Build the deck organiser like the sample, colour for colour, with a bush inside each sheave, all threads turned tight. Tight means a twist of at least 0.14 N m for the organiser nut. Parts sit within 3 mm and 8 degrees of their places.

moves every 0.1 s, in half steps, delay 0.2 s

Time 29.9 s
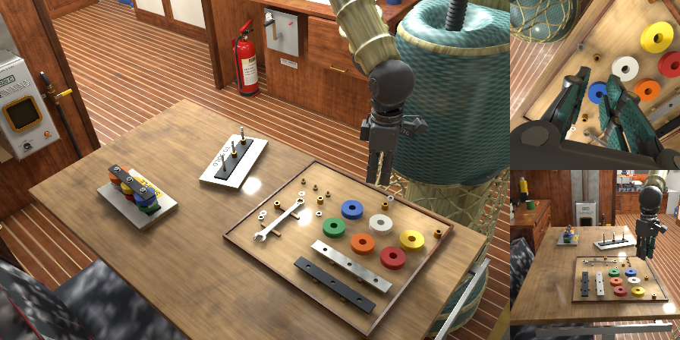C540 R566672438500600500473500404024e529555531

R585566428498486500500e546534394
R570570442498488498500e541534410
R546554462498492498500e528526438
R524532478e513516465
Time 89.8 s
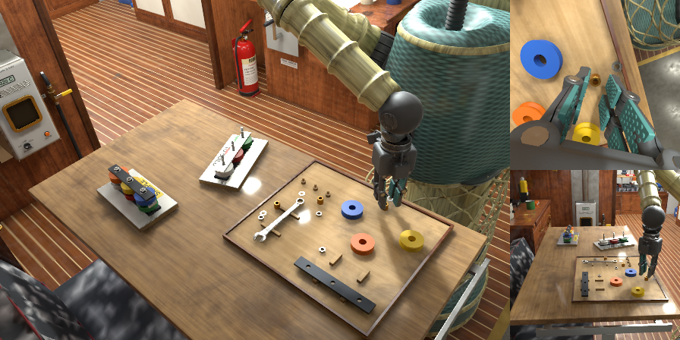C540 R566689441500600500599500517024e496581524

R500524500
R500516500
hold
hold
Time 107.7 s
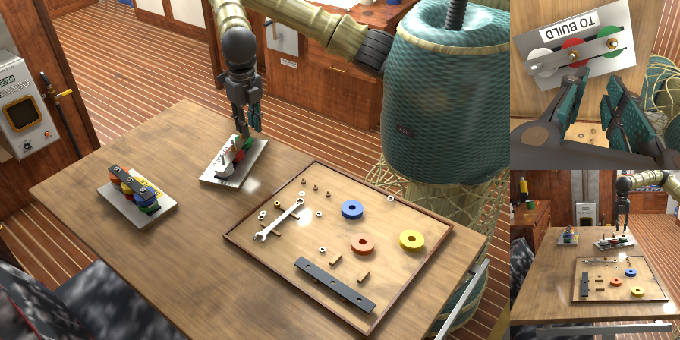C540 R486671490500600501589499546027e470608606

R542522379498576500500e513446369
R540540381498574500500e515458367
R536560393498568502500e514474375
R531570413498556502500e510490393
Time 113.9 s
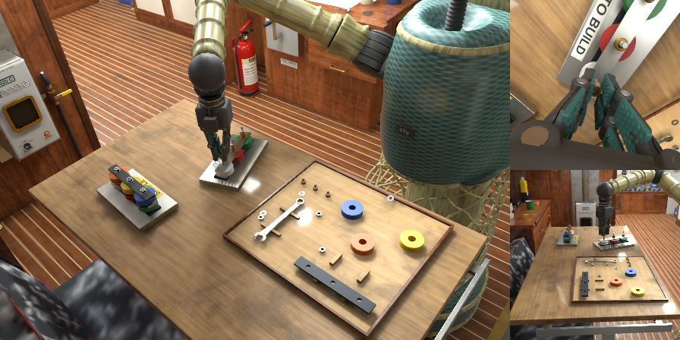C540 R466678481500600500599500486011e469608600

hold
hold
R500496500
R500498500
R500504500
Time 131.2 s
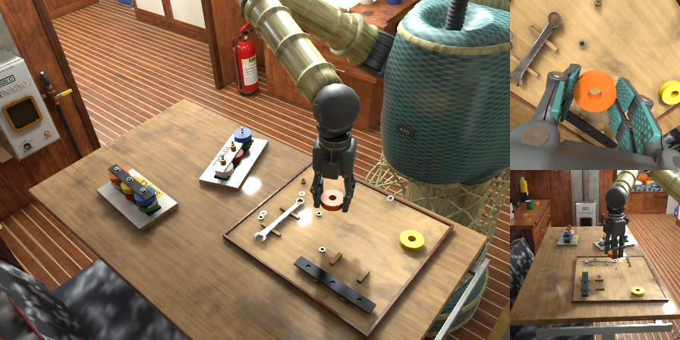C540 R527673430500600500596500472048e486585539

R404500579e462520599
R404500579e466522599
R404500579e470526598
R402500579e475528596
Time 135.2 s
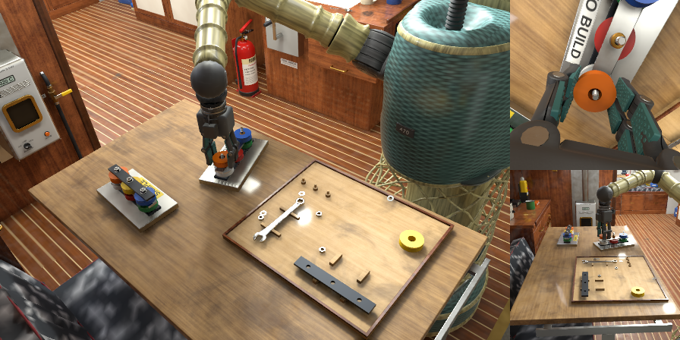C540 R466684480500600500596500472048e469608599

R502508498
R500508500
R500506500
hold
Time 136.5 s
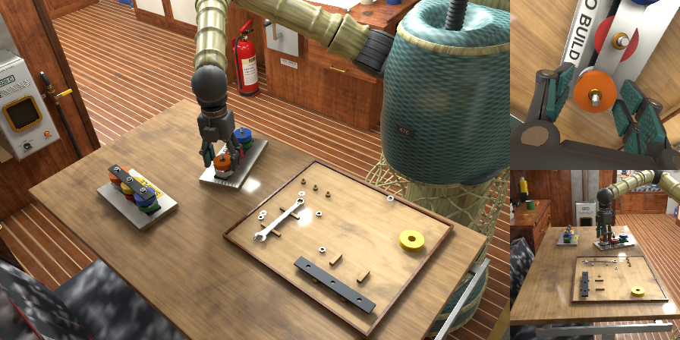C540 R466685481500600500596500472063e469607599

R511442493500498500500
R526468484500496498500
R547488468500490500500
R573498455500484500500e503480452
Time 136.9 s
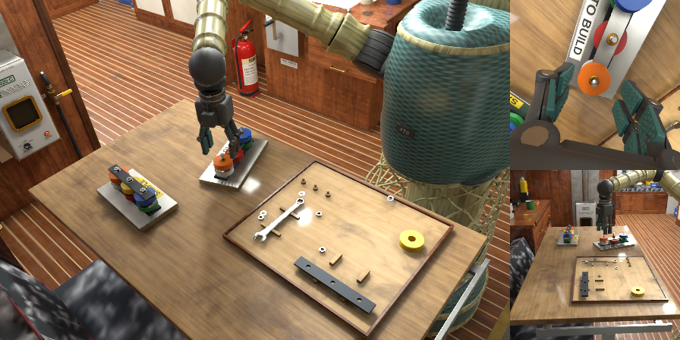C540 R467673480500600500596500473063e471603598

R592498445500480500500e502478436
R605500436500478500500e505474424
R609500432500478500500e508472414
R611500432500476498500e513474411
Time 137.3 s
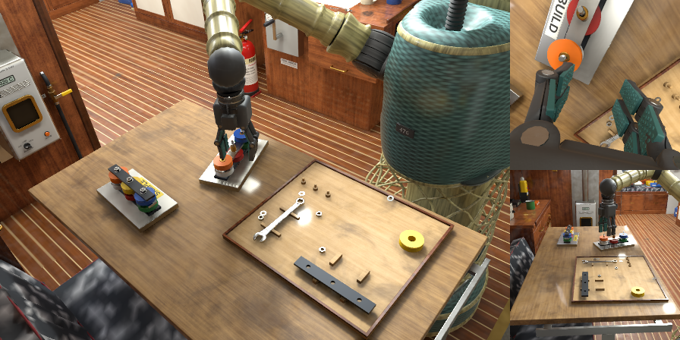C540 R484673469500600500599500485063e472598585

R611500432500476498500e517474409
R611500432500476500500e519476405
R611500432498476500500e523480404
R611500432498476498500e528482402
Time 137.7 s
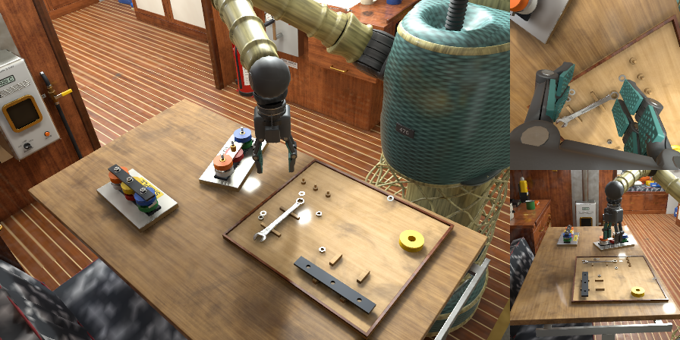C540 R508673455500600501600500503063e476592565

R609500432498476498500e532484401
R609500430498476498500e534488399
R611500430500476498500e540492397
R611500432500478500500e544494398
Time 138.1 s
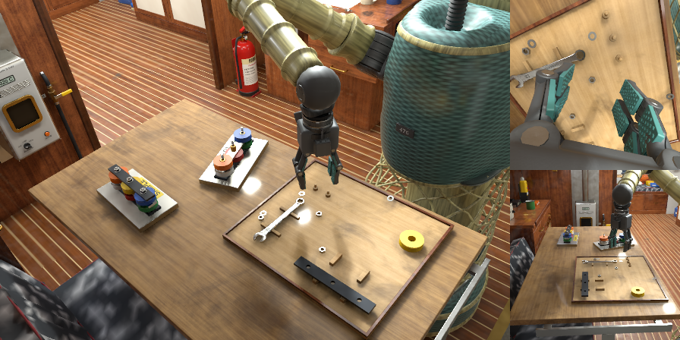C540 R531673440500600500598500521063e483588543

R609508432498478500500e546500398
R609522432498476498500e550506396
R602542438498478498500e548518396
R592560443498480500500e544528402
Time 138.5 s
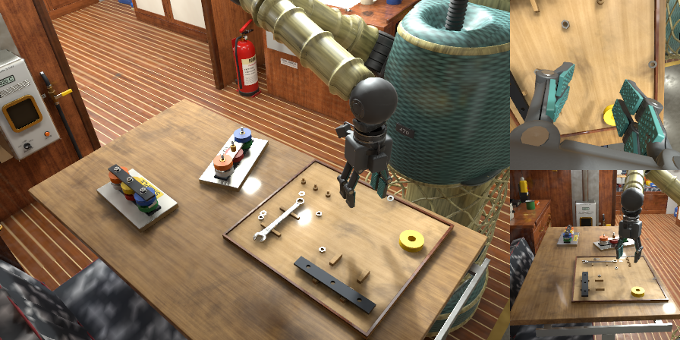C540 R555674426500600500593500537063e493587520

R571562457498484500500e536530419
R547548470498490498500
R524526484
R507510495498498500500
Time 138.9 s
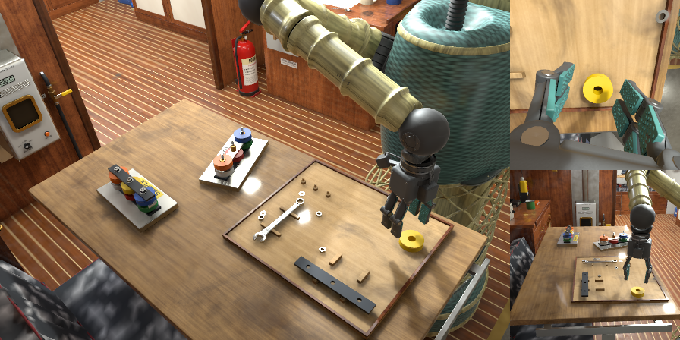C540 R573686415500600501587500550063e501593502

hold
R500500500500500500500
hold
R500504502
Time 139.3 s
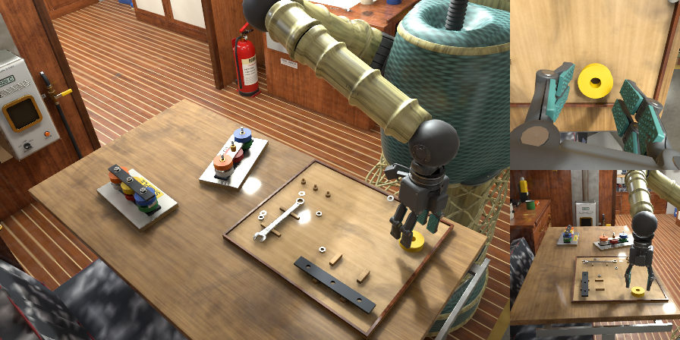C540 R575688413500600500586500551063e502593501

R500510504
R500520502
R500532500
R500534500e495516489
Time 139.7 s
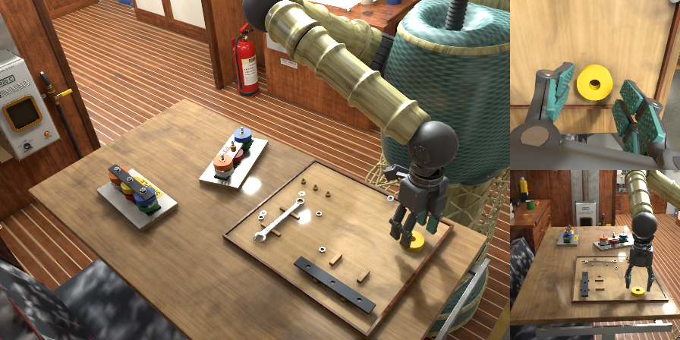C540 R575690414500600500586500551063e502594501

R500524500e495514491
R498512500
R500504500
hold
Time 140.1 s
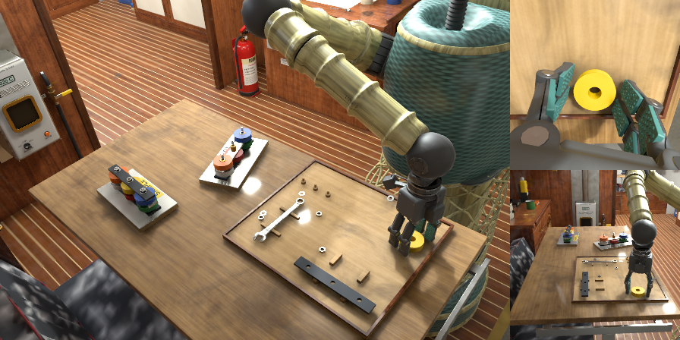C540 R575696414500600500586500551063e501596499

hold
R500500500500500500479
hold
hold
hold
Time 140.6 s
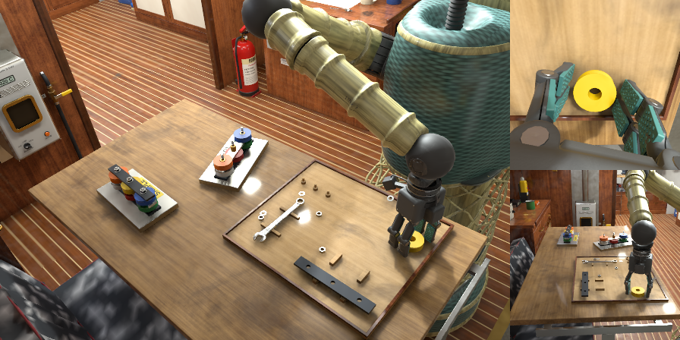C540 R575696414500600500586500551057e501596499

R500496500
R500480502500500500492
R498458504
R483426514500504500500e490472539
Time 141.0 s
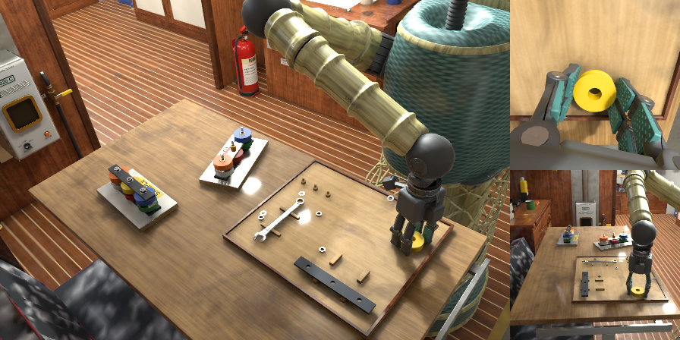C540 R575695414500600500586500551049e502595500

R463406529500508500500e480464564
R437412550500514500500e465464587
R417434566502520500500e454472602
R404466575502522500500e445486609
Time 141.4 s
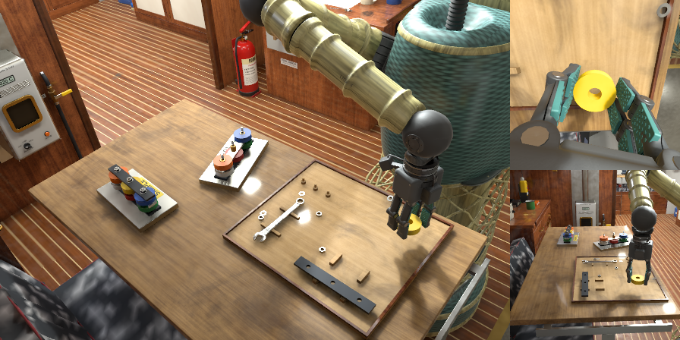C540 R569679418500600499588500547049e497588513

R396490580502524500500e445496611
R394500582502524500500e449502614
R396500582502524500500e453506616
R395502584502524500500e456510618
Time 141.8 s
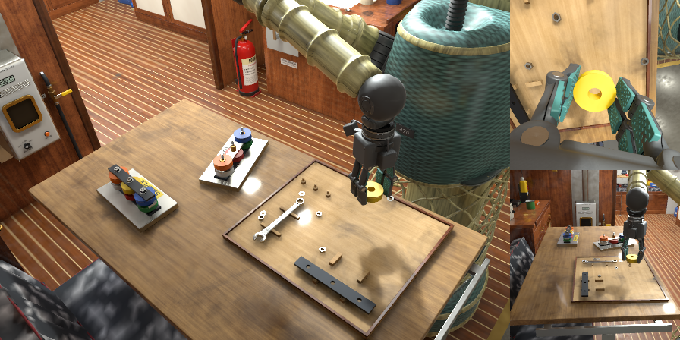C540 R548672435500600500595500532049e486587538

R393502584502524500500e462514619
R393500584502524502500e468518620
R394500582502524502500e473524616
R396502582502524502500e477526614
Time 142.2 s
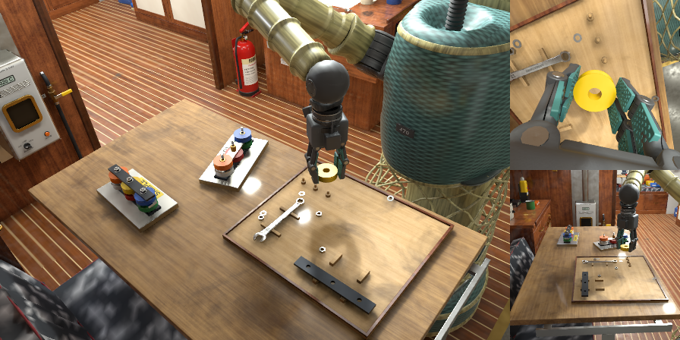C540 R525672453501600500599499514049e477590564

R393502584502524502500e483530615
R393500584502524500500e487534611
R396502582502524500500e492536608
R394502582502524502500e496538602
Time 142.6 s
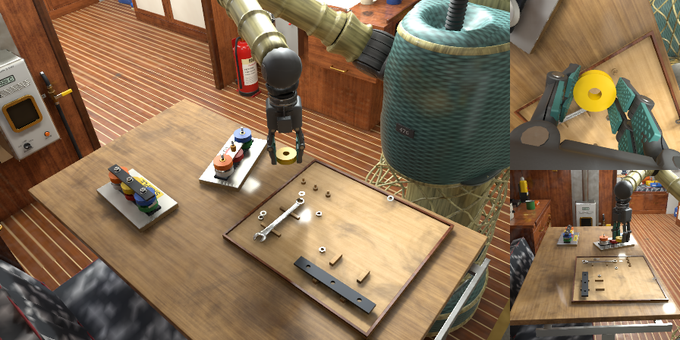C540 R503672471500600500600500496049e473597589

R398502581502524502500e501540595
R411502570502522502500e502536579
R428506555502516502500
R455514534502510502500
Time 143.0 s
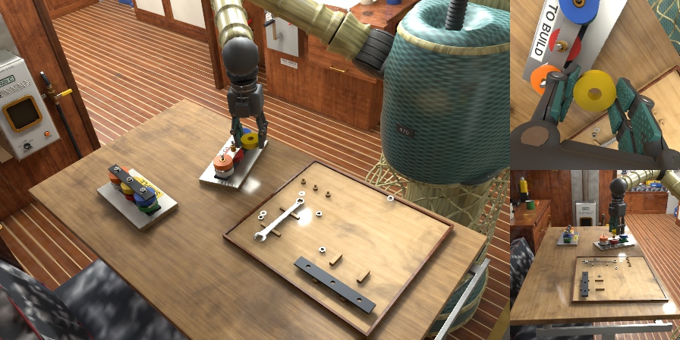C540 R481673488501600500598499478049e473606610

R476520518502506502500
R489514505
R498506502500500500500
hold
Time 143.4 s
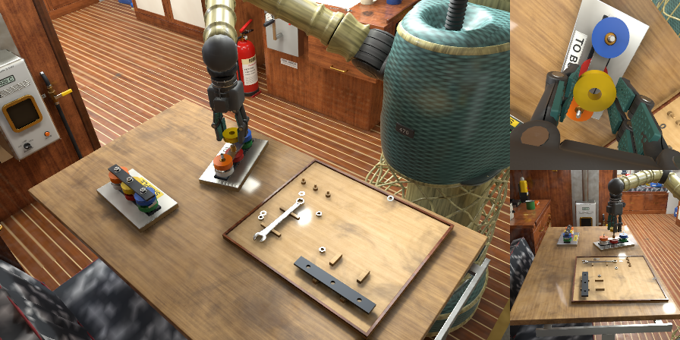C540 R472676495500600500596500472049e473609615

hold
R500508498
R500518498
R500522500
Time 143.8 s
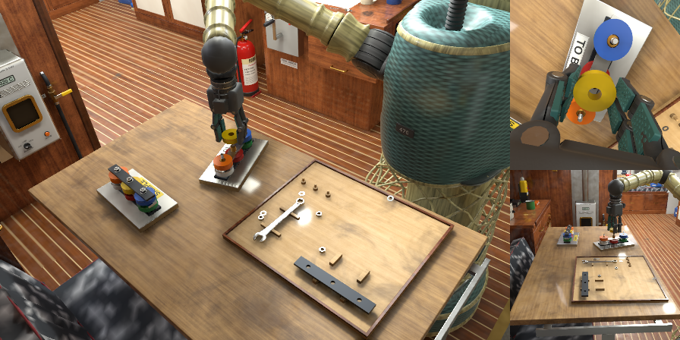C540 R472676495500600500596500472049e473609615

R500520500
R502512500
hold
hold
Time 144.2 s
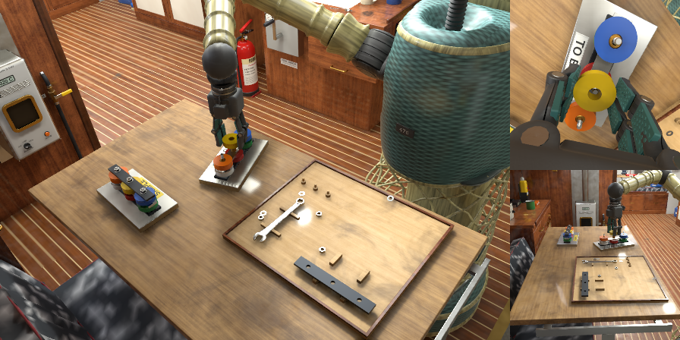C540 R472681495500600500596500472049e472610615

R500498498
hold
R502502498
R502504500
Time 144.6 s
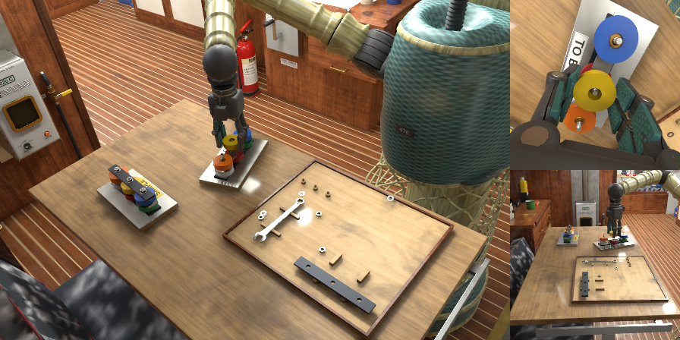C540 R472681495500600500596500472049e472610615

R500506500
R500506500
R502508500
R502508500e496510500
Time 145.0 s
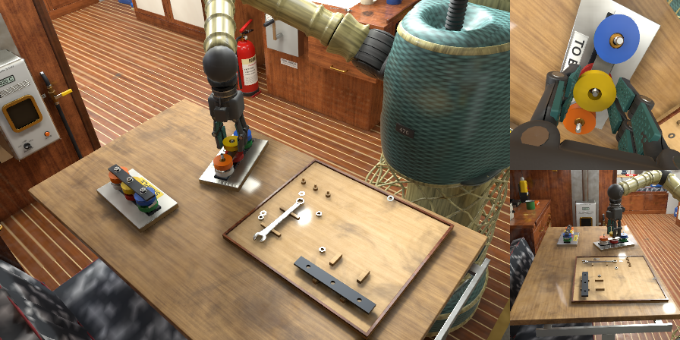C540 R472682495500600500596500472049e472611615

R500508498
R500508498
R500508500
R502508500
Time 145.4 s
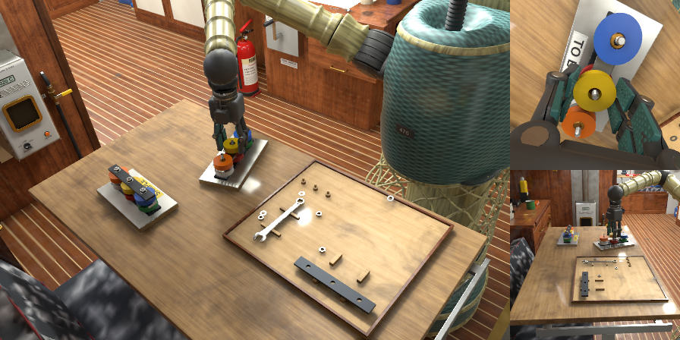C540 R472684495500600500596500472049e471612614

R502508500
R500508498
hold
hold
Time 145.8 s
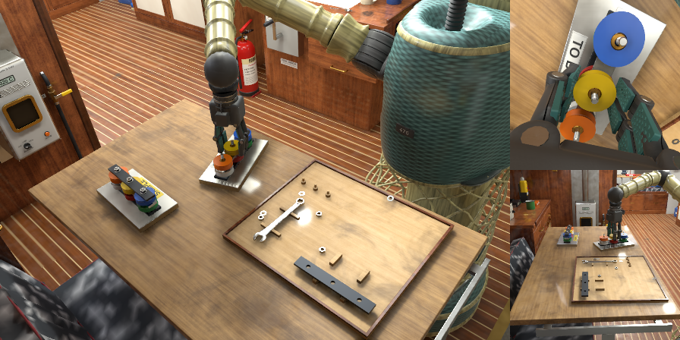C540 R472686495500600500596500472049e471612614

R502500500
hold
R500500500500500500512
hold
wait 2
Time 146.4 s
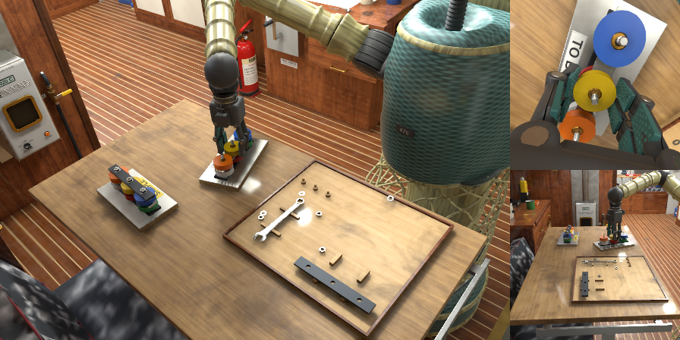C540 R472686495500600500596500472062e471612614

R502496500
R502480500
R502462498
R503444494e508482499
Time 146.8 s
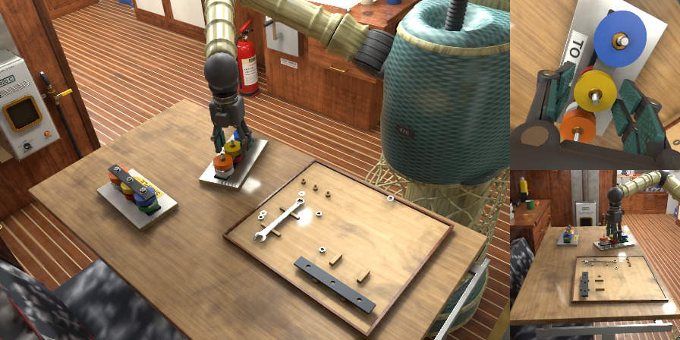C540 R472685495500600500596500472061e471612615

R507436489500498500500e507480493
R517454469500492500500e503476472
R529482447502484500500e495472445
R542498418502476500500e490470415
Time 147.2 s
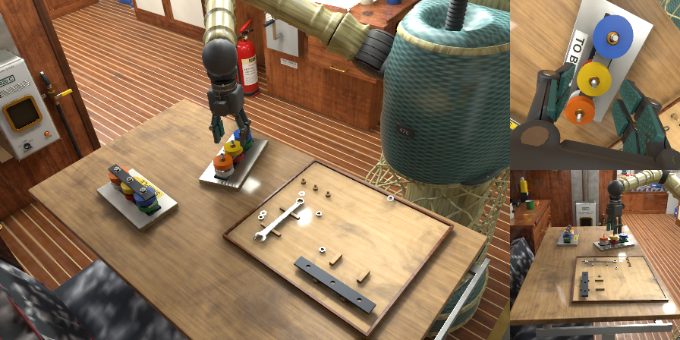C540 R473674493500600500596500473061e473607612

R552500399500470500500e492468395
R561500387500468500500e495470381
R563500384498466500500e498474377
R564500382498466500500e502480376
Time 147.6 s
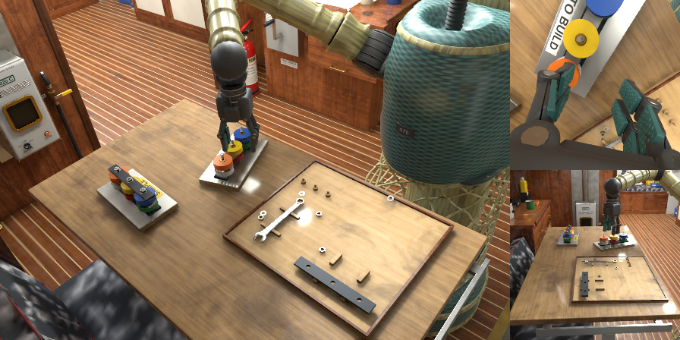C540 R482673475500600501600500492061e471600590

R563500384498466500500e506488376
R563502384498464500500e512494375
R564500382498464500500e516496375
R564500382498466500500e520502375
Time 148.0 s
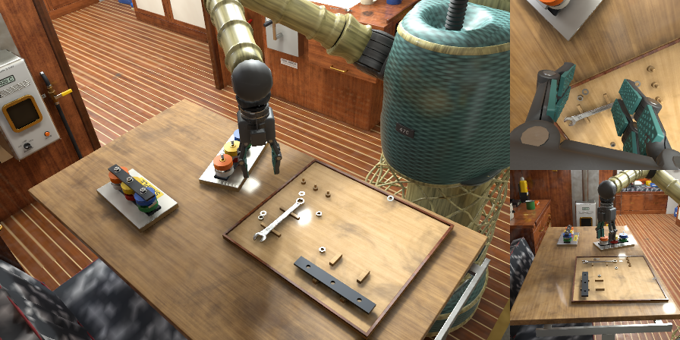C540 R496673450500600501598500518061e473597563

R562500381498466500500e526506376
R561502383498466500500e532512378
R563502384498466500500e536516381
R563514384498466500500e540524381
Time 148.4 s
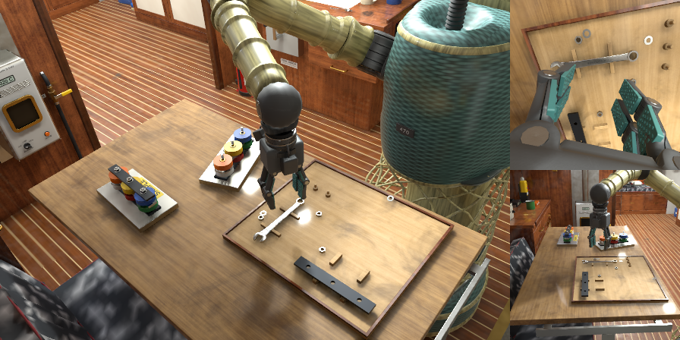C540 R509673424500600501591500542061e478598535

R561528383498466500500e542532381
R554552395498468500500e539544391
R547566410498474500500e533550405
R534558437498482500500e523542432
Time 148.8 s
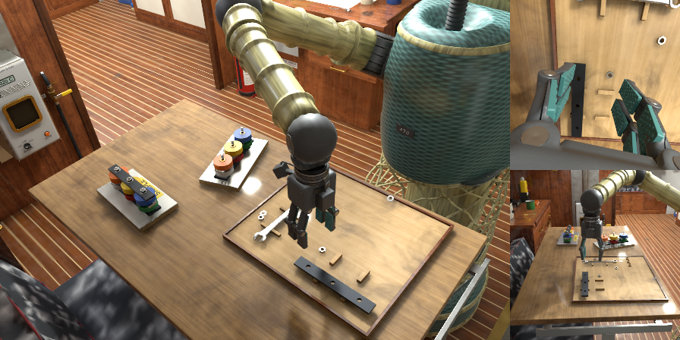C540 R523677399500600501577499564061e487605510

R520538460498488502500e514526459
R508518483e506514482
R502506496498498500500e500504498
R498500500
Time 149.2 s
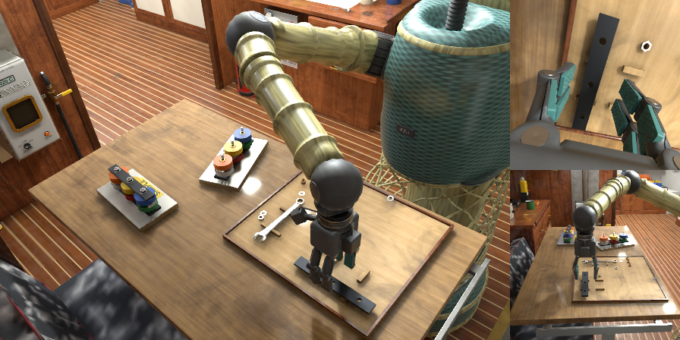C540 R529688387500600501568500573061e491612499

hold
R500500500
hold
R500500502
hold
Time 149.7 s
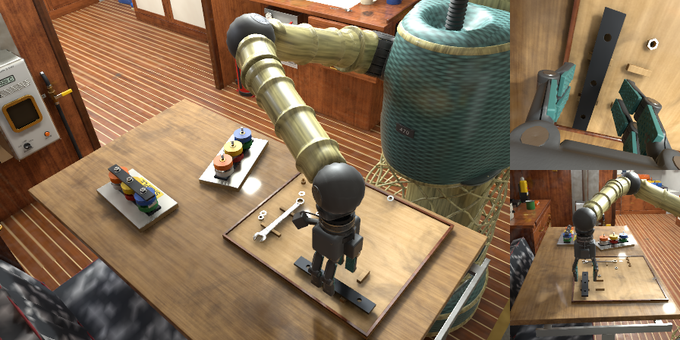C540 R529688387500600500568500573061e491611499

hold
hold
R500500500500500500476
hold
hold
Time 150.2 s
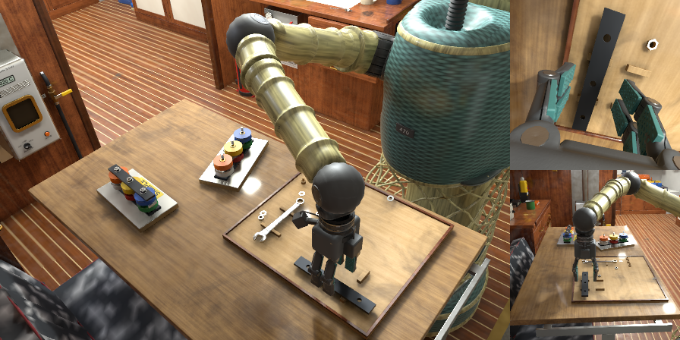C540 R529688387500600500568500573060e491611499

hold
R500502500
R498506498
R498512498
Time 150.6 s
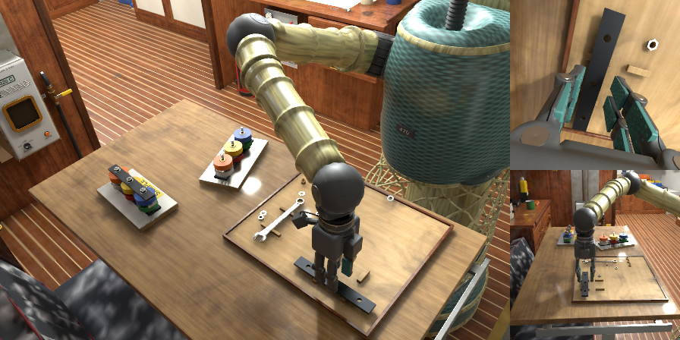C540 R529688387500600500568500573037e490612499

R498520498
R500522500
R500518500
R500510500
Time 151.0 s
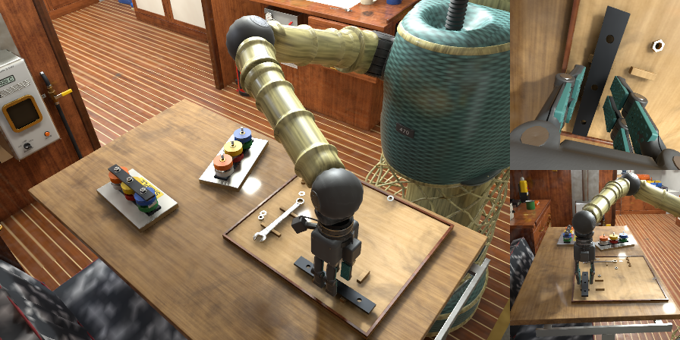C540 R528692387500600500568500573037e490613499

hold
hold
hold
R500498500500500500481
hold
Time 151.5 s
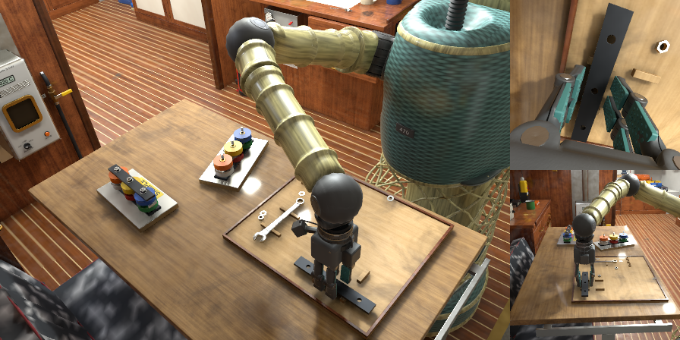C540 R528694387500600500568500573037e490613498

hold
hold
R500490500
R500474500500500500492e502492504
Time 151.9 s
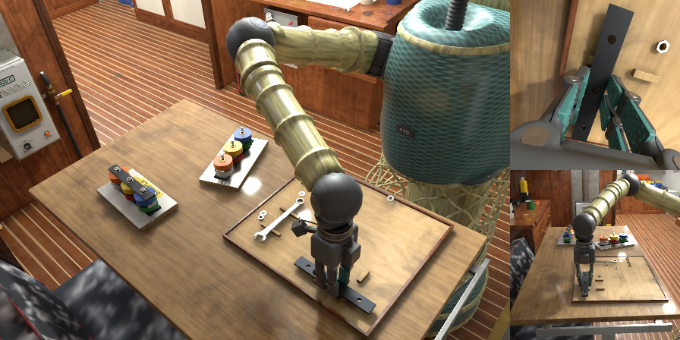C540 R528693387500600500568500573025e490613498

R497448510500502500500e498480516
R487420527500508500500e495462534
R475412550500516500500e486452557
R463430573500524500500e474454578
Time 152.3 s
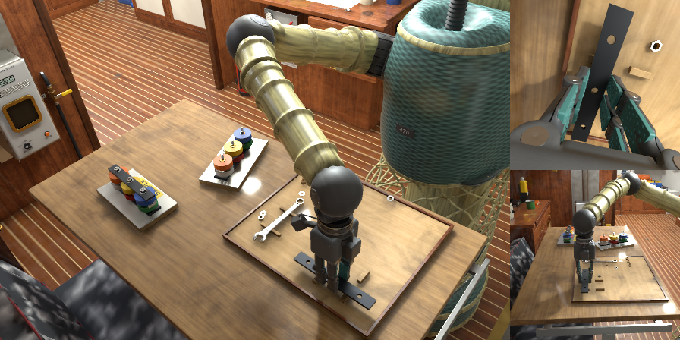C540 R528686388500600500569500572025e490609502

R451458592500530500500e463462595
R444482605502534500500e458470606
R441496611502536498500e459478611
R441502613502536498500e461484615
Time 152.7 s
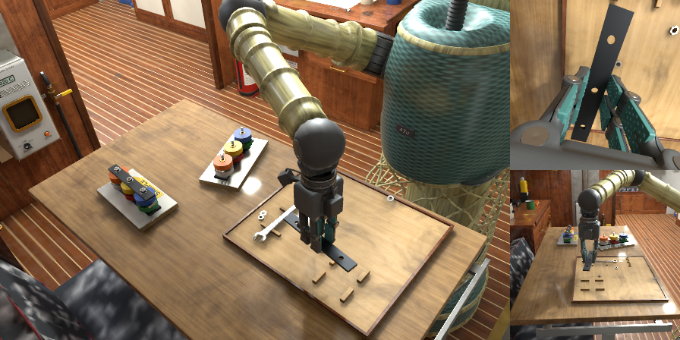C540 R519673405500600499581501558025e483600522

R441502615502536500500e465488615
R441500615502536500500e471490616
R441500613502536500500e477494618
R441500613502536500500e482496619
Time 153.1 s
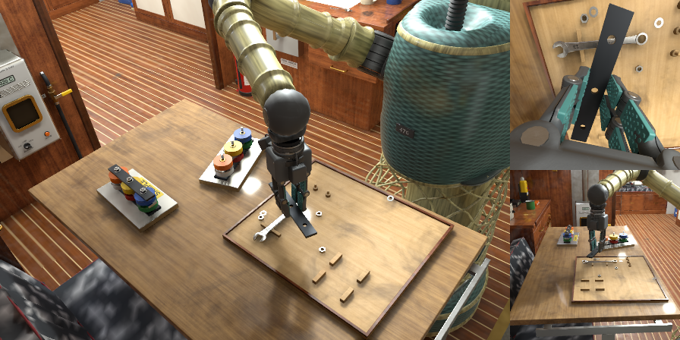C540 R506673429500600499594500534025e475597548

R441500613502536500500e484502619
R441500613502536500500e488508619
R441502613502536500500e494512620
R441502613502536500500e498516620
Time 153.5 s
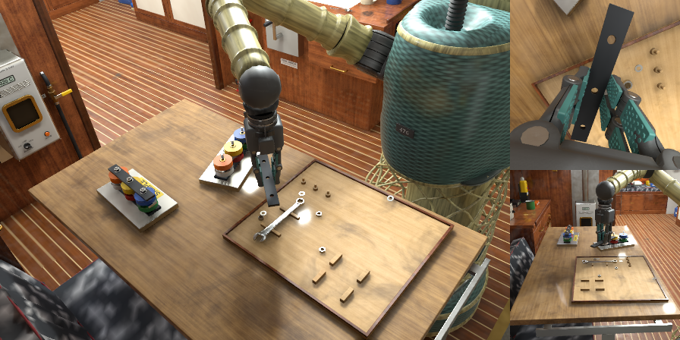C540 R493672454500600499600500508025e472597574

R441500611502536500500e503520619
R441500611502536500500e507526615
R446502601502534500500e508530603
R458504584502528500500e508530585
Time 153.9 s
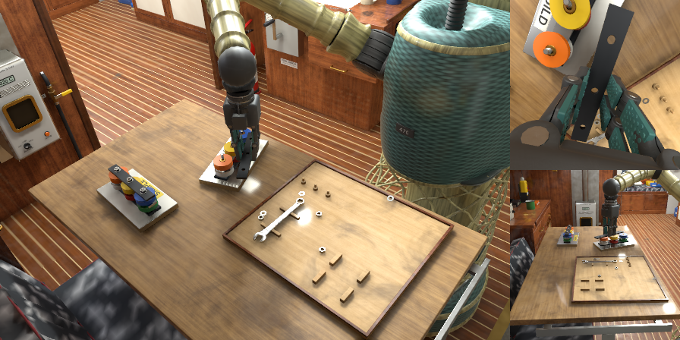C540 R481673478500600499598500481025e472602601

R470510557502520500500
R483518532502510500500
R490518515502504500500
hold
